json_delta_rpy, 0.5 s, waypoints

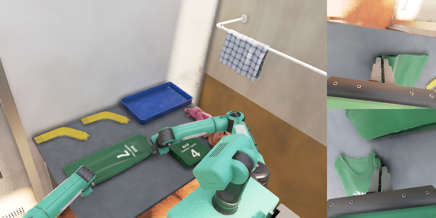R 603 -205 23, 42 -3 -91, -90 4 -42, 4. L 628 230 24, 42 -2 -91, 91 -5 42, 4. Base. Camera -117 493 1100, 55 -57 -61, -66 -74 9

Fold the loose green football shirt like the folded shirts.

{"right": {"position": {"x": -6.6, "y": 0.4, "z": -2.2}, "grip": 0.06}, "left": {"position": {"x": -3.9, "y": 0.1, "z": -1.8}, "rotation": {"roll": 0.4, "pitch": -0.6, "yaw": 0.0}, "grip": 0.05}, "base": {"forward": 0.0, "left": 0.1, "turn_left": 0.0}}
